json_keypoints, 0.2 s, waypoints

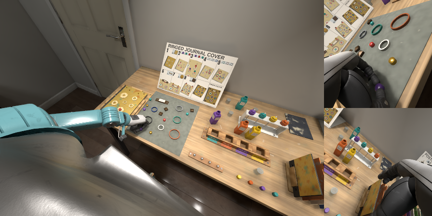R 400 -304 229, 0 0 -100, 100 0 0, 96, tips 15 -12 123, 21 106 124, 4 106 125. L 328 325 -1, 0 0 -100, -95 31 0, 3, tips 18 -33 106, 18 -59 108, 7 -43 66. Base. Head 34 51. Camera 117 43 599, 52 35 -78, 56 -83 0
{"right": {"points": [400.2, -304.2, 349.4, 341.9, -304.4, 229.6, 457.9, -304.3, 229.3], "thumb": [15.0, -12.0, 123.1], "index": [21.2, 105.6, 124.3], "middle": [4.0, 106.3, 125.3]}, "left": {"points": [327.8, 325.6, 119.4, 317.0, 328.8, -0.7, 339.2, 321.7, -0.6], "thumb": [17.7, -32.9, 106.4], "index": [18.1, -58.8, 108.4], "middle": [6.7, -43.5, 65.7]}, "base": [0.0, 0.0, 0.000], "head": [0.594, 0.889]}

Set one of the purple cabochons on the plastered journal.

{"right": {"points": [400.0, -304.2, 349.4, 341.9, -304.4, 229.5, 457.9, -304.3, 229.4]}, "left": {"points": [327.5, 326.1, 119.2, 318.3, 328.8, -0.8, 337.3, 322.7, -0.7], "thumb": [18.0, -41.7, 101.8], "index": [20.2, -48.0, 102.7], "middle": [6.7, -43.5, 63.4]}}
